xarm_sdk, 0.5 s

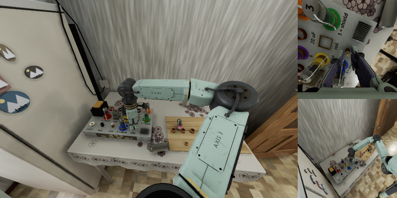R 550 238 94, 0 0 -100, -82 -57 0, 21. Base. Head 20 38. Camera 237 30 565, 74 27 -62, 34 -94 0
arm.set_servo_cartesian([549.5, 238.5, 94.2, 180.0, -0.1, -55.0])
arm.set_gripper_position(149)
base.move(0.0, 0.0, 0.0)
head.move(20.1, 38.0)

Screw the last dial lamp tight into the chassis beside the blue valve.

arm.set_servo_cartesian([548.8, 238.0, 92.2, 180.0, -0.1, 7.3])
base.move(0.0, 0.1, 0.0)
